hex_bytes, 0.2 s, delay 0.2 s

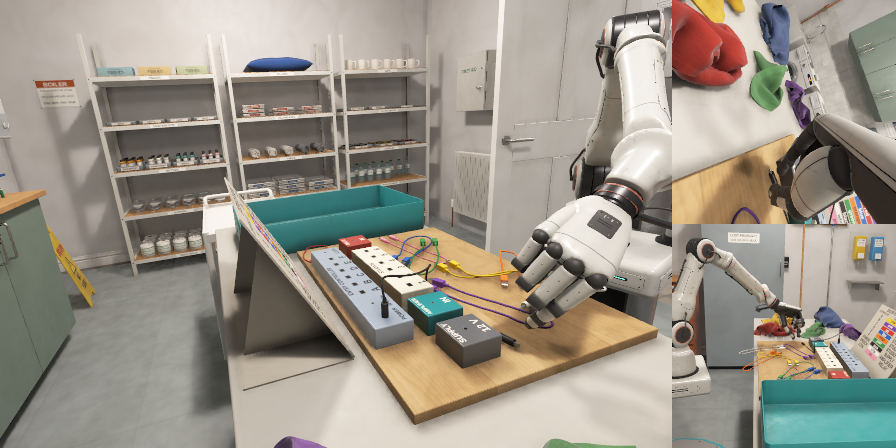R 294 318 503, -44 86 25, -61 -9 -79, 7, tips 22 43 176, 23 81 177, 9 62 105, -14 57 93, -30 55 84. Base. Camera 388, -2 29 96, 100 6 0

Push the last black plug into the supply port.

7C984E85E7E78157EFF15800800800800800800800800800800800800800800800800800800
